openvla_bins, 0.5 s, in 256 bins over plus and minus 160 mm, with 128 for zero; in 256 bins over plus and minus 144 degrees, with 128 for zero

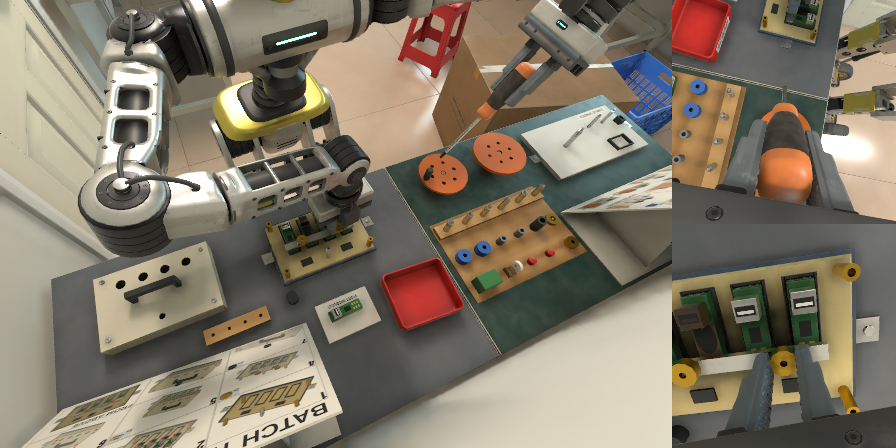R 4 3 688, -5 48 88, 88 -40 27, 19. L 285 -221 550, -49 58 65, -40 -81 42, 29. Base. Camera 1451, 5 -48 -88

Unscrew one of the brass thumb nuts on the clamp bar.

129 128 128 130 101 78 0 128 128 128 128 128 128 3 128 128 128
